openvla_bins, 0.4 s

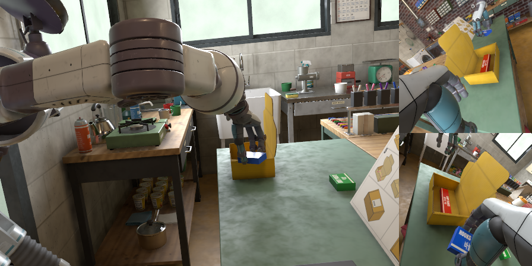R 161 68 1126, 15 96 23, 58 -28 76, 50, tips 22 22 153, 30 92 154, 6 92 154. L 156 -75 1623, 14 98 15, -50 -6 86, 60, tips 22 -18 153, 30 -98 155, 6 -98 154. Base. Camera 1280, -9 -97 -23

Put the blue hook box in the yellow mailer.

137 106 201 123 95 128 77 128 128 128 128 128 128 128 128 128 128 128 128 128 128 128 128 128 128 128 128 128 128 128 128 128 128 128 128
